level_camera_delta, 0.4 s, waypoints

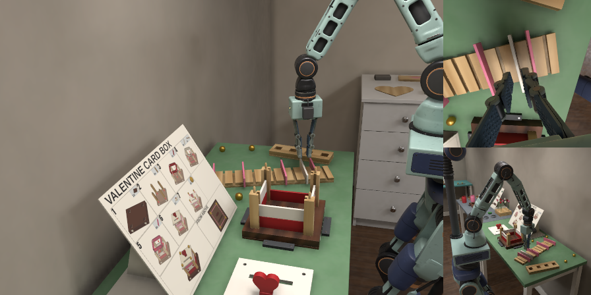R 240 542 1175, 0 100 0, 100 0 2, 18. Base. Camera 1464, -2 40 92, 100 6 0

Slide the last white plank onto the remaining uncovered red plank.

R501557504500503499500 B500500500
